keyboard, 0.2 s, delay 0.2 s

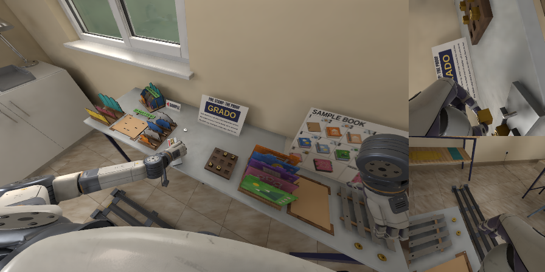R 467 420 97, 31 92 25, 34 14 -93, 96, tips 15 -12 123, 21 106 124, 4 106 125, -13 107 122, -28 104 102. L -143 605 423, -26 57 78, -95 0 -32, 6, tips 15 -32 124, 15 -61 125, 6 -44 66, -10 -41 59, -21 -40 53. Base. Head 10 50. Camera 1427, 0 77 64, 100 0 0

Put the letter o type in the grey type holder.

L> a2 f3 s1 x6 middle 0 -1 -1 ring 0 -1 -1
